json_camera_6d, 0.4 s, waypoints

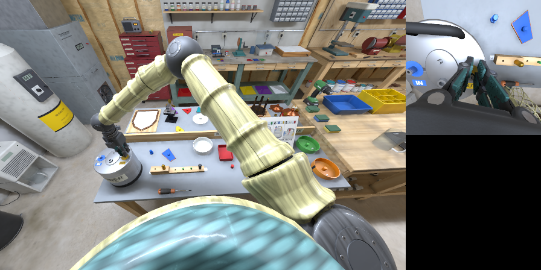R -456 96 786, -1 67 74, 99 13 -10, 12. Base. Head -20 48. Camera 871, 0 -67 -74
{"arm": {"position": [-0.456, 0.096, 0.786], "rotation": [0.164, -0.734, 0.659, 0.986, 0.126, -0.105], "gripper": 0.012}, "base": [0.000, 0.000, 0.000], "head": [-0.348, 0.839]}

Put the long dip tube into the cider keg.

{"arm": {"position": [-0.456, 0.097, 0.786], "rotation": [0.163, -0.736, 0.657, 0.987, 0.126, -0.103], "gripper": 0.010}, "base": [0.000, 0.000, 0.000], "head": [-0.346, 0.838]}
